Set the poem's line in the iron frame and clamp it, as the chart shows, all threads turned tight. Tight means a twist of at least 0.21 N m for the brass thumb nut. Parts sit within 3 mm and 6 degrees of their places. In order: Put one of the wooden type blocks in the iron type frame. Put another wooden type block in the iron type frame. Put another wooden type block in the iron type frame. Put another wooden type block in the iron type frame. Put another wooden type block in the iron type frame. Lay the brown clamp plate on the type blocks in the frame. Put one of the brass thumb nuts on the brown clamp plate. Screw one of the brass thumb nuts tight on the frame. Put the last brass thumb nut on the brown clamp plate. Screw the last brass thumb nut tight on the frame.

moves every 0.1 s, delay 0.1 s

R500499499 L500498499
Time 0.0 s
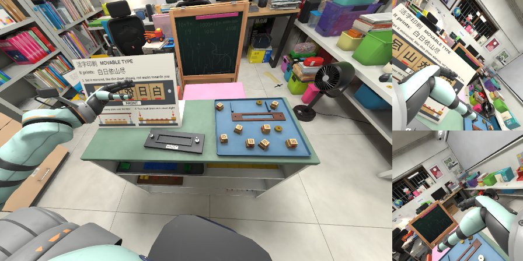C553 R576536307437516576577502563080t513490603i518589604m503590605e611590225 L440557335595506532532483407081t513510603i518411604m503411605e364575244

R500496498e502495497 L500496498
R499489497e506483490 L500489498501500500500e500496501
R499481496501500500500e507472484 L499482497e501490501
R500476496e505467484 L499477497e500484502
R500473497e504465487 L499473497e499480504
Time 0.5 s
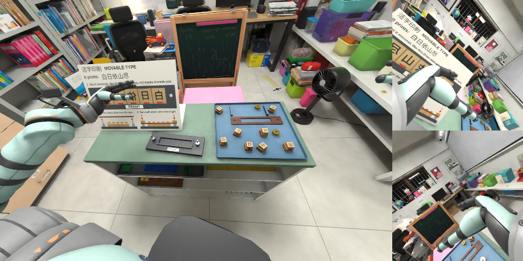C551 R577536310437515577578502563080t513490603i518589604m503590605e615586223 L441557339595506531532484407081t513510603i518411604m503411605e365577248

R500473499e503466490 L499472499500500500500e499479504
R500477500e500472492 L500477500e500481503
R501480500e498476492 L501480500e500482502
R500479499e498476493 L500479499e500481502
R500479499e498476494 L500479499e500482501
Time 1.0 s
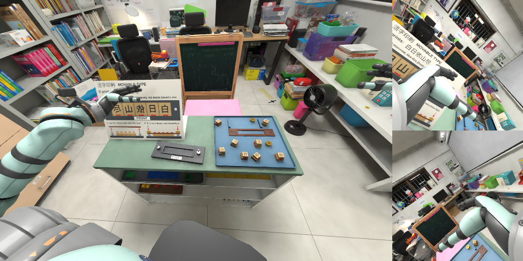C548 R580538317438515577578502563080t513490603i518589604m503590605e618584225 L444559346595505531531484406081t513510603i518411604m503411605e367581257

R500479499e498476494 L500479499e501482502
R500480499e498477494 L500479499e501481502
R501480500e498477495 L500480499e500482502
R501482500e498478495 L500481500e501483502
R501484500e498480494 L500483500e501484501
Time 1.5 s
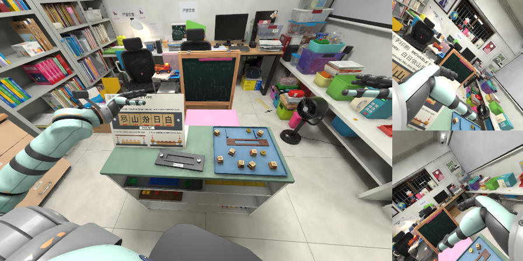C545 R583540324438515577578502563080t513490603i518589604m503590605e619584228 L447561353595506531531484406081t513510603i518411604m503411605e370584265

R501489500e496484494 L500488500499500500500e502487499
R500495500499500500500e498491496
hold
hold
hold
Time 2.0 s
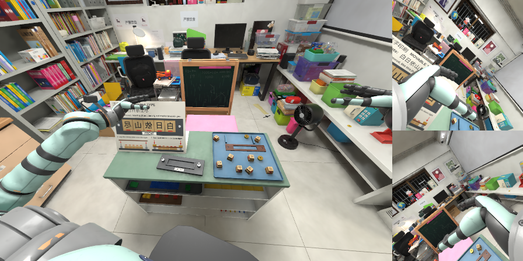C544 R584544327438516577578503563080t513490603i518589604m503590605e619585229 L448564356595506530531483406081t513510603i518411604m503411605e371587267

hold
hold
L500498498 B502496499
R500498498 B507488498
B512479496
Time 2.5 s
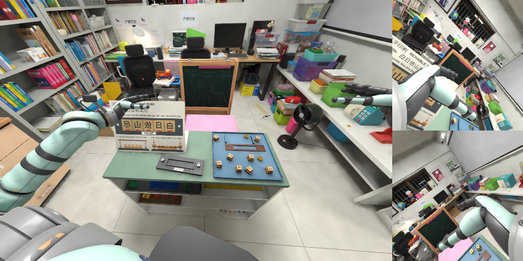C544 R584543327438516577578502563080t513490603i518589604m503590605e621585229 L448565356595505530531483406081t513510603i518411604m503411605e374587267

B516470494
B520462493
B524456492
B527450491
B529446490
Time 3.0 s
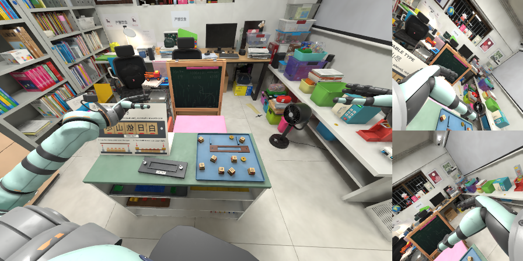C544 R585544326438516577578503562080t513490603i518589604m503590605e620585229 L448564356595506530531483406081t513510603i518411604m503411605e372587267

B530443489
B531442489
B531442490
B530444490
B529447490
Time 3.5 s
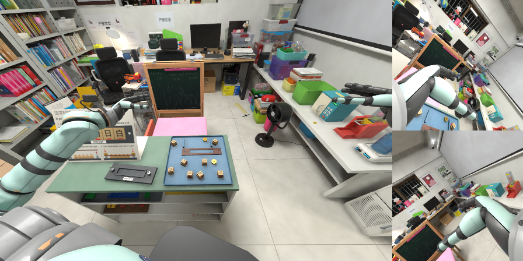C544 R584544326438516577578503563080t513490603i518589604m503590605e618585228 L448564356595506530531483406081t513510603i518411604m503411605e371586267

B526451491
B523457492
B519465493
L496499498500500500500 B515473495
L495499499 B510482497
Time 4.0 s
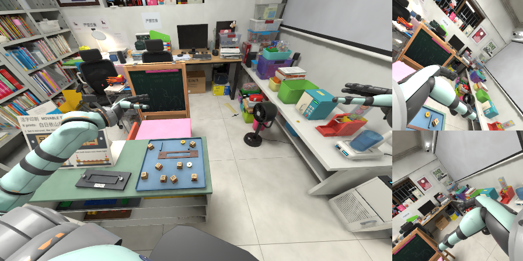C544 R584544326438516577578503563080t513490603i518589604m503590605e616585228 L447564355595506531531483407081t513510603i518411604m503411605e368586266

B505491498
hold
hold
hold
hold
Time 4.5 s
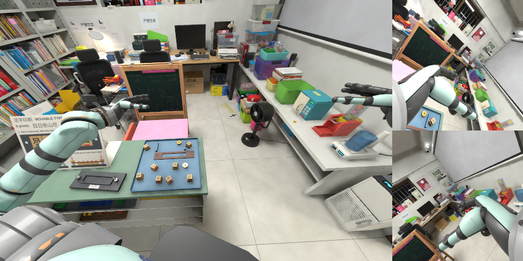C544 R584543326438516577578502563080t513490603i518589604m503590605e620585229 L448564356595506530531483406081t513510603i518411604m503411605e372586267

hold
hold
hold
hold
hold
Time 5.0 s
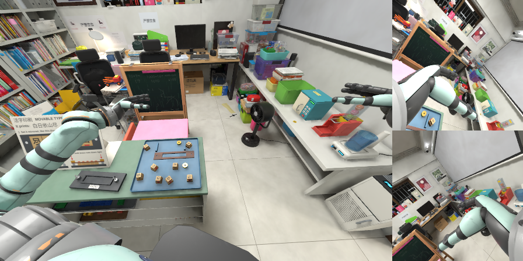C544 R584544326438516577578503563080t513490603i518589604m503590605e619585229 L448564356595506531531483407081t513510603i518411604m503411605e371586267

hold
L501499499500500501500
L501502500501501503500e501500502
L502506502502502508500e501501504
L503511504502503513500e502501508
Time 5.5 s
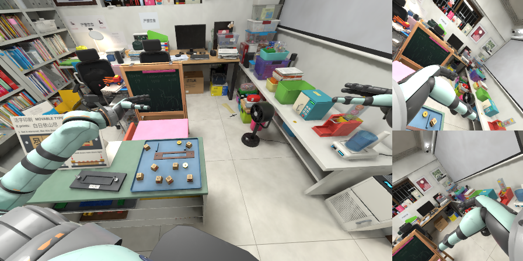C544 R584544326438516577578503563080t513490603i518589604m503590605e619585229 L448565356595509530531485406081t513510603i518411604m503411605e371586267

L504517505503505518500e503501511
L506522505505508523500e504500513
L507526505506511527500e504499515
L506529504507515530500e505499517
L506532503508520533500e506499519
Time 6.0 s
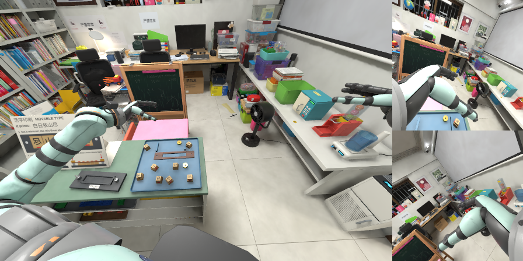C544 R584543326438516577578503563080t513490603i518589604m503590605e619585229 L451581359585551516514507401081t513510603i518411604m503411605e374587275

L505532501509524535500e507497521
L503532498510529536500e507495522
L501531497512534535500e507495522
L499528496513538533500e508494522
L497524496514541531500e508492522
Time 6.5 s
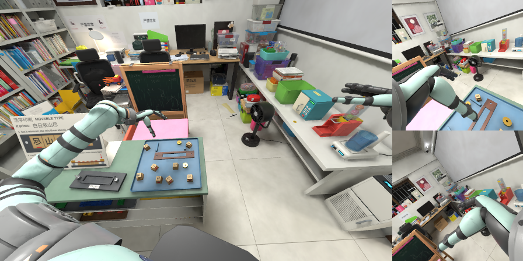C544 R584544326438516577578503563080t513490603i518589604m503590605e619585229 L452599358543590496456517412081t513510603i518411604m503410605e377586284

L495520496514544528500e508491521
L493516497514546524500e508491521
L493512498514547519500e508491519
L493509500513545515500e508492517
L494505501513543512500e508491516
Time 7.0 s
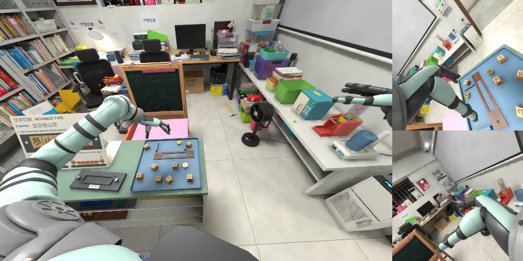C544 R584543326438516577578503562080t513490603i518589604m503590605e619585228 L446611358496599510401497489081t513510603i518411604m503410605e382581296

L495502501511540509500e507491515
L496500502510535506500e507492513
L497499502508530504500e506494510
L497498502506525502500
L498498501505519501500e504496507
